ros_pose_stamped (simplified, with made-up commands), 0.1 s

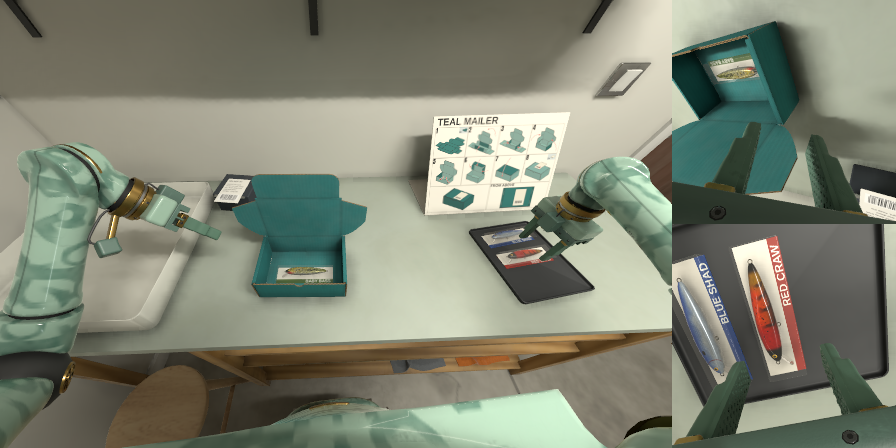R 418 -554 80, 0 0 -100, -100 -8 0, 61. L 460 232 180, 15 -50 -85, 57 75 -34, 40. Base. Head -6 49. Camera 131 -8 549, 66 -7 -75, -10 -99 0
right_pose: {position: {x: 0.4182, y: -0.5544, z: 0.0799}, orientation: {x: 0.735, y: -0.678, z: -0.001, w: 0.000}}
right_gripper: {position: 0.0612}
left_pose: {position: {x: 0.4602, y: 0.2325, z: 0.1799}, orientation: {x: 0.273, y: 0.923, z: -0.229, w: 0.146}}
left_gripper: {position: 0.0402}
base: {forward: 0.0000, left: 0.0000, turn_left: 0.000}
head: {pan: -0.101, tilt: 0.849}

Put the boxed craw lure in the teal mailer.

right_pose: {position: {x: 0.4223, y: -0.5669, z: 0.0654}, orientation: {x: 0.735, y: -0.678, z: -0.001, w: 0.001}}
right_gripper: {position: 0.0545}
base: {forward: 0.0001, left: 0.0000, turn_left: 0.000}
